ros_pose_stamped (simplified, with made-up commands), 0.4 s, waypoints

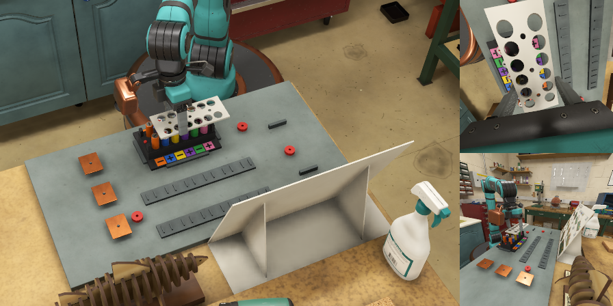R 629 -238 127, 16 3 -99, 97 18 17, 73. Base. Camera 1774 -478 1411, -61 20 -77, 26 96 5
pose: {position: {x: 0.6294, y: -0.2383, z: 0.1275}, orientation: {x: 0.638, y: 0.765, z: 0.065, w: 0.051}}
gripper: {position: 0.0728}
base: {forward: 0.0000, left: 0.0000, turn_left: 0.000}

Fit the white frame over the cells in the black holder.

pose: {position: {x: 0.6098, y: -0.2673, z: 0.1120}, orientation: {x: 0.641, y: 0.762, z: 0.068, w: 0.057}}
gripper: {position: 0.0689}
base: {forward: -0.0001, left: 0.0000, turn_left: 0.000}
